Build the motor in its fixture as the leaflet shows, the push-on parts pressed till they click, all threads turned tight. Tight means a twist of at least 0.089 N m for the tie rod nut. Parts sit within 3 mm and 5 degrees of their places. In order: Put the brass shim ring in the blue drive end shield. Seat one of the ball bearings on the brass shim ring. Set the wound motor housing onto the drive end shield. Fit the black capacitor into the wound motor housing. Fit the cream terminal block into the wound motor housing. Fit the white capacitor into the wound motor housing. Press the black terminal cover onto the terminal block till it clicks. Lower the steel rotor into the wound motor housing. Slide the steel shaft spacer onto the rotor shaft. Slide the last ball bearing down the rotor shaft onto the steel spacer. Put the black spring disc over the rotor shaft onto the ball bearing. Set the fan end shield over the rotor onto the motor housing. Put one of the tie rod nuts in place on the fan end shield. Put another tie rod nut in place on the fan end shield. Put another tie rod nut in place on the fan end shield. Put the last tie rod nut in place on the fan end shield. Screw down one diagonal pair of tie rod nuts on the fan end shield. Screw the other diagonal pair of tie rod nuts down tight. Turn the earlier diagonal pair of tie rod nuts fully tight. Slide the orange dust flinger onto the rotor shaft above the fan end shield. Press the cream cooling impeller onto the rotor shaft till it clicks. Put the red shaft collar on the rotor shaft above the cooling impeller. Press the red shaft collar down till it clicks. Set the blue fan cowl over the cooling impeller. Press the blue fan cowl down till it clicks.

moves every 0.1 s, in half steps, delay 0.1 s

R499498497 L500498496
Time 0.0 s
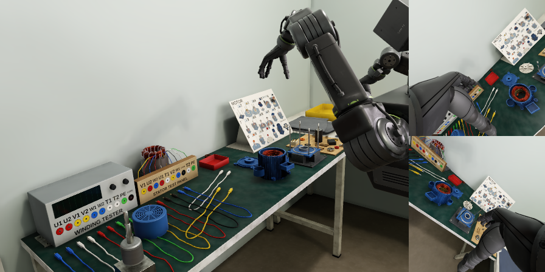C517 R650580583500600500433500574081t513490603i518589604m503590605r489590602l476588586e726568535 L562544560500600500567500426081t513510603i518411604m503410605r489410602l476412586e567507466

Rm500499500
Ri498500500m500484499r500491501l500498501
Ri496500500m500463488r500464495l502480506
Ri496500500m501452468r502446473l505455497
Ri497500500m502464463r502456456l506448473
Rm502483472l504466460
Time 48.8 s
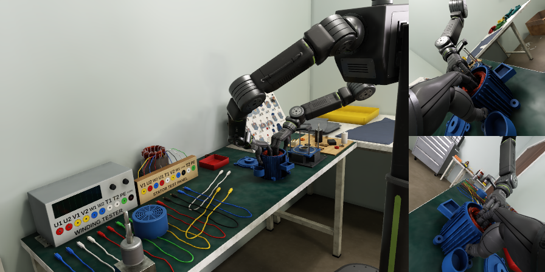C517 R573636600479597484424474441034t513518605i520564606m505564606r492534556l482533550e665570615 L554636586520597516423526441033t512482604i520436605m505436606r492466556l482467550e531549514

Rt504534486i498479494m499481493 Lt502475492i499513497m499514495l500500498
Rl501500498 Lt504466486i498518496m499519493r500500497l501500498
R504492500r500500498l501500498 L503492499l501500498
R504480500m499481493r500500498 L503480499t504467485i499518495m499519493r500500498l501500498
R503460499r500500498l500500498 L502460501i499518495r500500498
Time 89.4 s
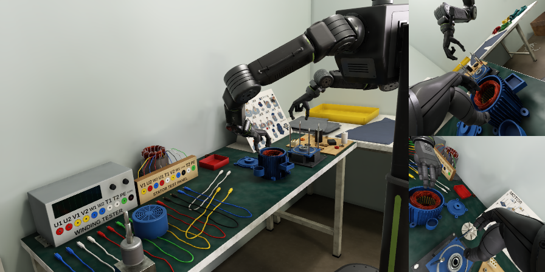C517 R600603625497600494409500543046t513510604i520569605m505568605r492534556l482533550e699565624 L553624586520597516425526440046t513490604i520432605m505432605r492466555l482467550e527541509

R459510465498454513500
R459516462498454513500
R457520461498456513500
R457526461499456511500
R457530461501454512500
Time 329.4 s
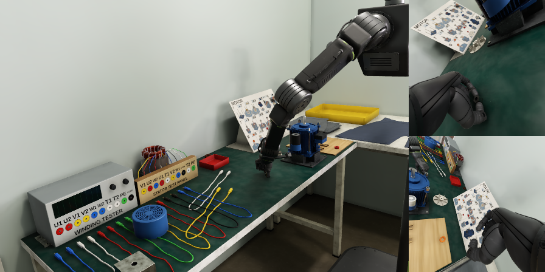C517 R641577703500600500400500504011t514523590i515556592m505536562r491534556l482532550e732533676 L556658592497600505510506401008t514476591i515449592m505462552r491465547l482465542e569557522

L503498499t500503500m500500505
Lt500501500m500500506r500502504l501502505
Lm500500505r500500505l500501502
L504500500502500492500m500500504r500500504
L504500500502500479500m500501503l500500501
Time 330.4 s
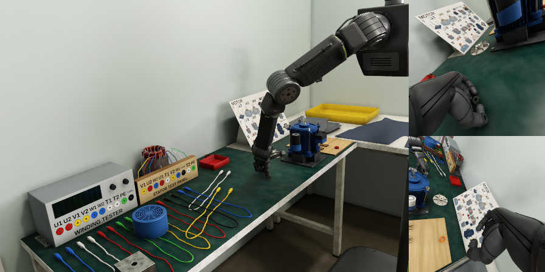C517 R641578704501600500400501504011t514523590i515556592m505536562r491534556l482532550e732533676 L557658592522597508513506401014t514479591i514442592m505464562r492466555l482467548e564551536

L503502495500498455500l501500501
L503504495501498458500
L502504496501498462500l501500501
L505502498502498470500e599596530
L508498497500500482500e583576521
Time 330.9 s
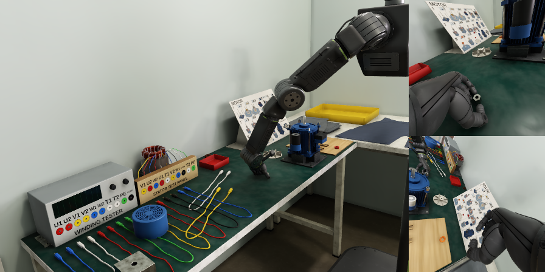C517 R641577703501600500400501504011t514523590i515556592m505536562r491534556l482532550e733533676 L557658592548587509514503401014t514479590i514442592m505464562r492466555l482467549e572559546

L508496497500500491500
hold
hold
hold
hold
hold
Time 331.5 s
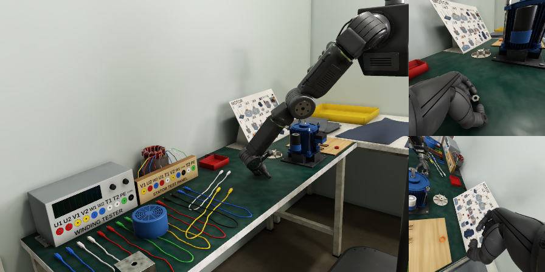C517 R641577704501600500400501504011t514523590i515556592m505536562r491534556l482532550e733533676 L558658592555583509515501401014t514479591i514442592m505464562r492466555l482467550e582568548

hold
hold
L502498496e504504502
Le504506500
L502498496
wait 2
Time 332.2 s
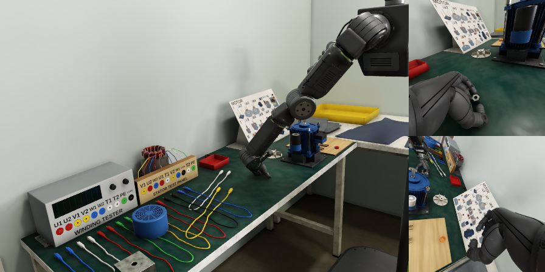C517 R641577704500600500400500504011t514523590i515556592m505536562r491534556l482532550e733533676 L558658592555583509515501401014t514479591i514442592m505464562r492466555l482467550e582569548

hold
Lt500499500i500501500e486488497
L501496498t501495500i501505500e473478496
Le474478494
Li500505500
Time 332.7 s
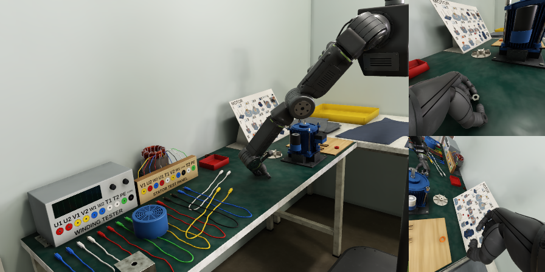C517 R641577704500600500400500504011t514523590i515556592m505536562r491534556l482532550e733533676 L558658592555583509515501401012t514478591i515443592m505464562r492466555l482467550e580568548

Lt500498500i500505500
Li500505500
Lt500498500i501505500
Lt500497500
L502496496t500500499i500502499
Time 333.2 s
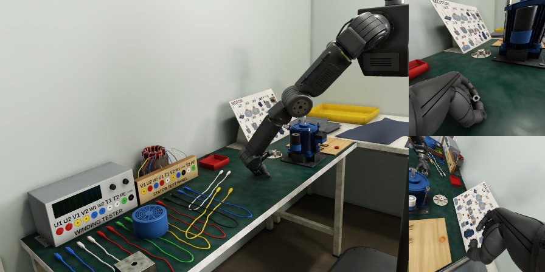C517 R641577704500600500400500504011t514523590i515556592m505536562r491534556l482532550e733533676 L558658592555583509515501401004t515474591i515450592m505464562r492466555l482467550e578566547

L499494497501500503500t500497498i500504497m500500498r500500498l500500499
L498492495499500515500t500495496i501506495m500500497l500500498
L502490496497500530500t501494497i501506497r500500497
L504486497496500540500t501493497i501507497m500500497l501500498e428424438
L506486501497500543500m500500497r500500498l501500498
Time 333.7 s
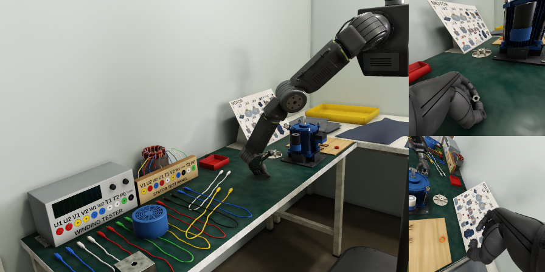C517 R641577704500600500400500504011t514523590i515556592m505536562r491534556l482532550e733533676 L557657591549587509515502401003t515474590i515452591m505464560r492466554l482467548e571559544

L505486503498502546500r500500498
L506490501498502546500m500500497r500500498l500500498
L504492500496500545500
L505494498496500545500m500500497r500500498l500500498
L504494500496500545500
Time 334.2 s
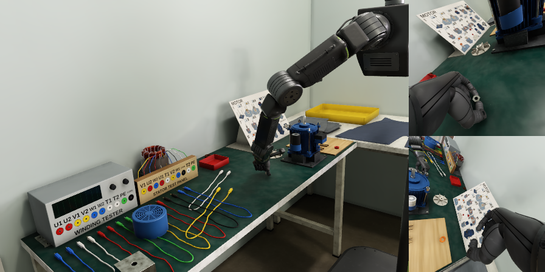C517 R641577703500600500400500504011t514523590i515556592m505536562r491534556l482532550e733533676 L557656592518598506514504401003t515474590i515452592m506463556r492467551l482467545e564551530

L504496497496500545500
L502496496495500547500m500499499r500499498l500499499
L499496497497500547500
L497496496497500547500
L499498497497498547500
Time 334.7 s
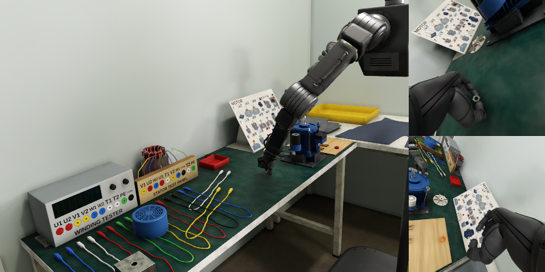C517 R641577703500600500400500504011t514523590i515556592m505536562r491534556l482532550e733533676 L557655592485599502511504401004t515474590i515452592m506463553r492466548l482466544e574560515

L501500498497498547500
L501500498498498546500
L503502499498500546500
L503502499498500546500
L504502500497500547500
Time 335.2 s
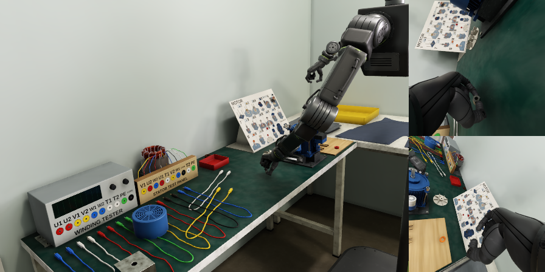C517 R641577703500600500400500504011t514523590i515556592m505536562r491534556l482532550e732533676 L556655591454589500510505401004t515474590i515452592m506463553r492466548l482466543e588571510

L504504500497500547500
L505506498497500547500
L505506498497500543500
L504508500498500532500
L502508501
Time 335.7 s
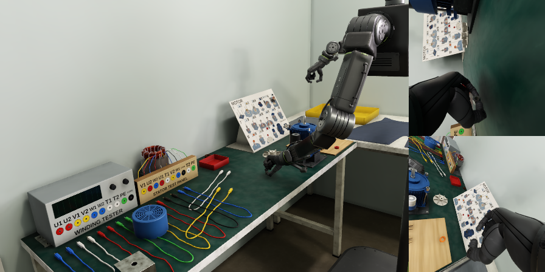C517 R641577704500600500400500504011t514523590i515556592m505536562r491534556l482532550e732533676 L555655591427568497509505401004t515474590i515452592m506463553r492466548l482466543e601579512

L503508499
L501506498
hold
hold
hold
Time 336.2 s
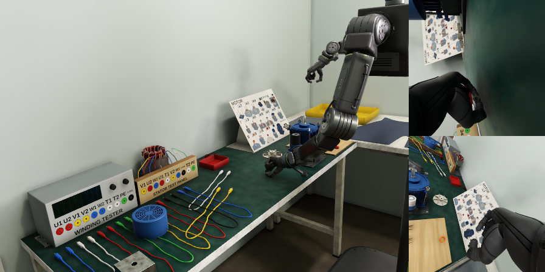C517 R641577704500600500400500504011t514523590i515556592m505536562r491534556l482532550e732533676 L555656591422562497508505400004t515474590i515452592m506463553r492466548l482466543e604580514

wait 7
L499500497
hold
hold
L500500500
hold
hold
L501500498t501496499i501503499
Lt500501500i500501500
L501502498i500499500
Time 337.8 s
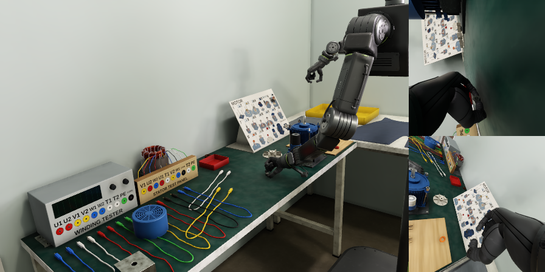C517 R641577704500600500400500504011t514523590i515556592m505536562r491534556l482532550e732533676 L555657591422562497508505400004t515474590i515452592m506463553r492466548l482466543e604581514

L501500498499500497500t500502500i500498500
L499498497501500485500t500502500i500497499
L497496496503500470500t500503500i499497499
L497494496504500460500t499509501i498490499m500501503r500500502l500501502
L499492497504500455500t499507500i498490500m500500505r500501503l500501504
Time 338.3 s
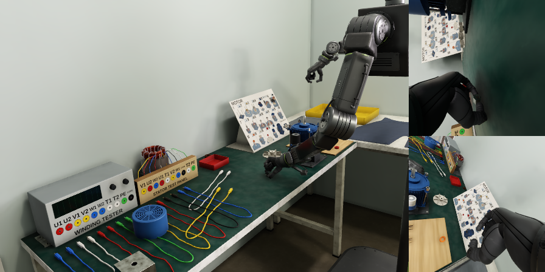C517 R641577704500600500400500504011t514523590i515556592m505536562r491534556l482532550e732533676 L555657591429570497509505401009t515477590i515448591m506463553r492466548l482466543e603580513

L498494499505500453500t499504500i499492500m500500505r500501503
L499494497505500453500m500500505r500500505
L498496499505500453500m500500504l500500501
L499496497505500453500m500500503l500500501
L499498497505500453500m500500502r500500502l500500501
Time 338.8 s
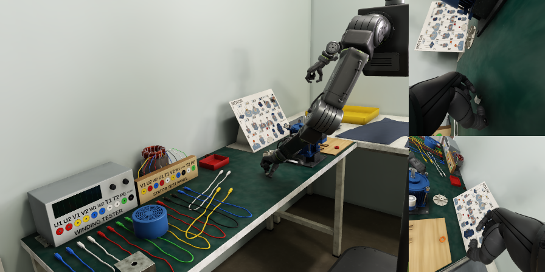C517 R641577704500600500400500504011t514523590i515556592m505536562r491534556l482532550e732533676 L556657592455590500510505401019t513483590i514439591m506463561r492466554l482467547e591573511

L497498496505500453500l500500501
L497498496503500453500l501500502
L497498496503500453500
L498498495503498453500
L498498495505498453500
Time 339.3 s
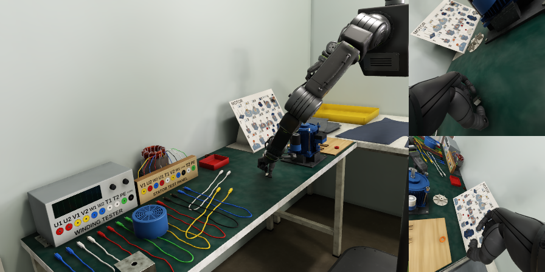C517 R641577703500600500400500504011t514523590i515556592m505536562r491534556l482532550e732533676 L557657592488599503511505401019t513483590i514439591m505463562r492466555l482467550e576562515

L495498493504498455500
L492498494504500455500
L491498496502500454500
L491498496502500454500
L495500496502500454500e512514566
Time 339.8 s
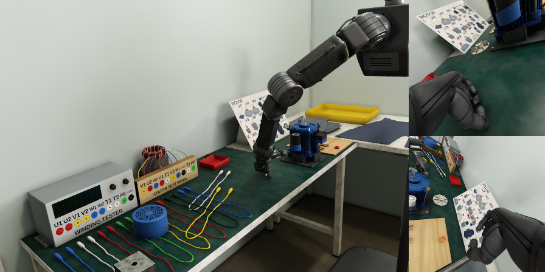C517 R641577703501600500400501504011t514523590i515556592m505536562r491534556l482532550e733533676 L557657591521598507514504401019t513483590i514439591m505463562r492466555l482467550e565551531

L499502497502500454500
L502504496502502459500
L499506497502502463500
L504504497502500470500
L506500496501500480500e580574532
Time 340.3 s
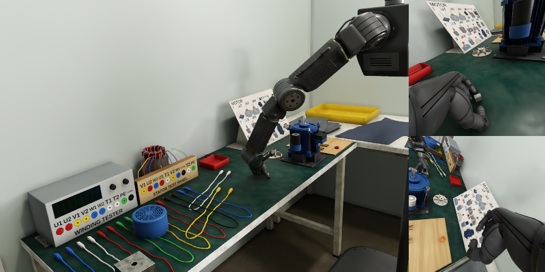C517 R641577703501600500400501504011t514523590i515556592m505536562r491534556l482532550e733533676 L557658591549586509514502401019t513483590i514439591m505463562r492466555l482467550e571559543

hold
hold
hold
hold
hold
hold
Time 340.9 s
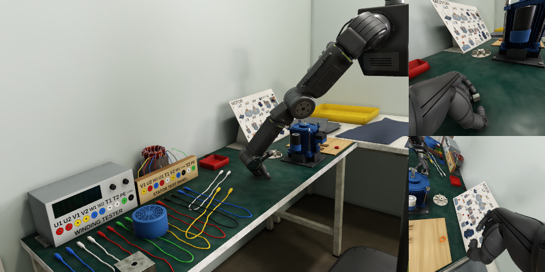C517 R641577703501600500400501504011t514523590i515556592m505536562r491534556l482532550e733533676 L558658591555583509515501401019t513483590i514439591m505463562r492466555l482467550e581568548

Lt501496500i501504500
Lt501495500i501505500
hold
Li500505500
Li500505500
Lt500498500
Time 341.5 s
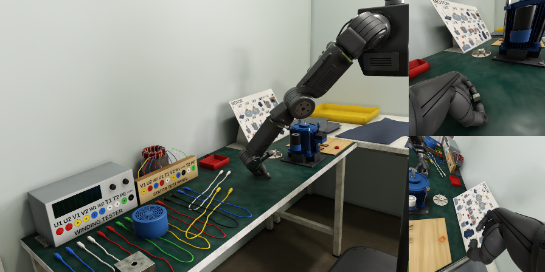C517 R641577704500600500400500504011t514523590i515556592m505536562r491534556l482532550e733533676 L558658591555583509515501401012t514478590i515444591m505463562r492466555l482467550e581568548

Lt500497500i500505500
Lt500497500i500505500
Lt500497500
L503496499t500502500i499494500
L505496498502504501500i499492500
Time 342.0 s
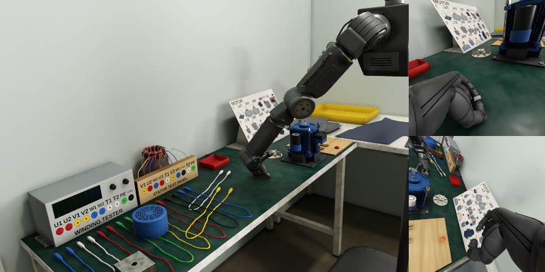C517 R641577704500600500400500504011t514523590i515556592m505536562r491534556l482532550e733533676 L558658591555583509515501401005t514475591i515450592m506463562r492466555l482467550e581568548

L505496498502506501500t500503500i499492499
Lt500501500i500498500
hold
L503498499500502500500
Li500501500
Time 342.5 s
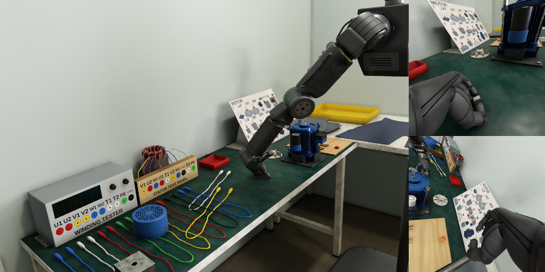C517 R641577704500600500400500504011t514523590i515556592m505536562r491534556l482532550e733533676 L558658591554583508512502401011t514477590i514443592m506463562r492466555l482467550e580568548

hold
hold
Lt500497500i500503500
Lt500495500i500505500
Li501505500
Li501505500
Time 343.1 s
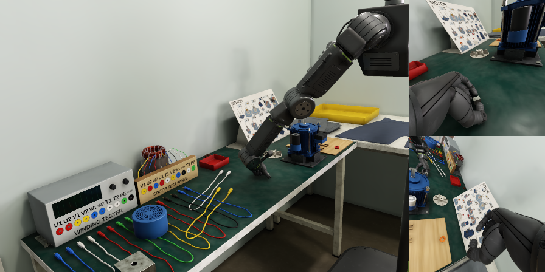C517 R641577704500600500400500504011t514523590i515556592m505536562r491534556l482532550e733533676 L558658591554584508512502401008t514475591i515446592m506463562r492466555l482467550e581568548

Li501505500
Lt500502499i500502499
Lt500499498i500503497m500500498r500500498l500500499
Lt501496497i501504496m500500497l500500498
Li501504498r500500497
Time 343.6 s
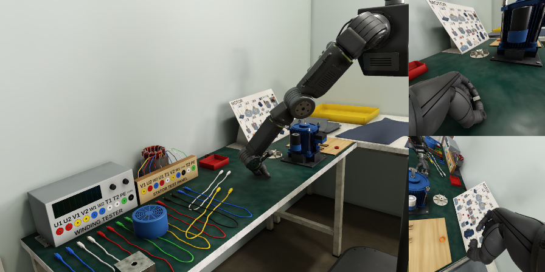C517 R641577704500600500400500504011t514523590i515556592m505536562r491534556l482532550e733533676 L558658591554584508512502401005t514474590i515450591m506463562r492466555l482467550e581568548

Lt501494498i501504499m500500497l500500498
Lt500497499i500503500m500500497r500500498l500500498
L502496496t500498500i500502500r500500498e482488491
L499492497m500500497r500500498l500500498e466474483
L499486497m500500499r500499498e458466477
